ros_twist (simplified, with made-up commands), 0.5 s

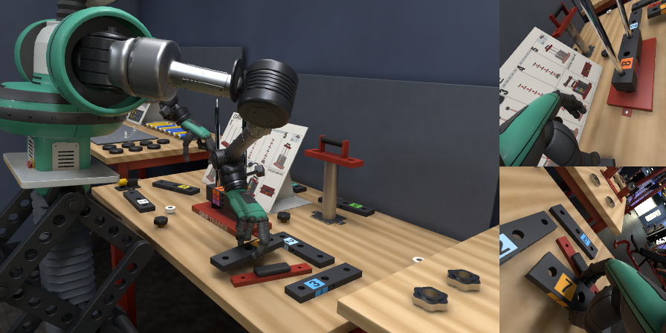R 322 -268 44, -17 -3 -98, 11 -99 1, 43, tips 16 20 124, 23 78 125, 6 78 125, -10 41 57, -22 41 52. L 461 222 139, -1 0 -100, -71 70 0, 66, tips 15 -7 124, 24 -87 125, 6 -87 125, -10 -40 66, -21 -39 59. Base. Camera -219 -1009 483, 57 78 -25, 81 -58 2

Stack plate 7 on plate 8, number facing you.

right_twist: {linear: {x: 0.024, y: 0.019, z: 0.226}, angular: {x: 0.00, y: 0.00, z: 0.01}}
right_gripper: {position: 0.028}
right_thumb: {thumb_x: 0.000, thumb_y: 0.000, thumb_z: 0.000}
right_index: {index_x: 0.000, index_y: 0.000, index_z: 0.000}
right_middle: {middle_x: 0.000, middle_y: 0.000, middle_z: 0.000}
right_ring: {ring_x: 0.000, ring_y: 0.000, ring_z: 0.000}
right_little: {little_x: 0.000, little_y: 0.000, little_z: 0.000}
left_twist: {linear: {x: 0.000, y: 0.000, z: 0.000}, angular: {x: 0.00, y: 0.00, z: 0.00}}
left_gripper: {position: 0.066}
left_thumb: {thumb_x: 0.000, thumb_y: 0.000, thumb_z: 0.000}
left_index: {index_x: 0.000, index_y: 0.000, index_z: 0.000}
left_middle: {middle_x: 0.000, middle_y: 0.000, middle_z: 0.000}
left_ring: {ring_x: 0.000, ring_y: 0.000, ring_z: 0.000}
left_little: {little_x: 0.000, little_y: 0.000, little_z: 0.000}
cmd_vel: {linear: {x: 0.000, y: 0.000}, angular: {z: 0.000}}
